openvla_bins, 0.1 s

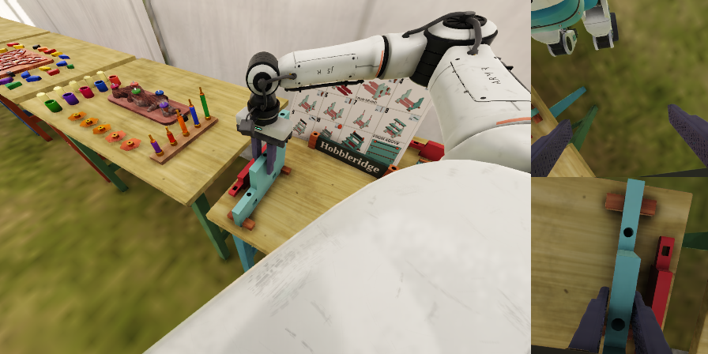R -4 -29 562, 0 64 77, -86 -39 32, 29. L -305 83 106, 0 64 77, -80 47 -39, 128. Base. Head -37 50. Camera 524, 0 -64 -77

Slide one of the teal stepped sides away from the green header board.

129 128 128 129 128 128 83 128 128 128 128 128 128 255 128 128 128 128 128
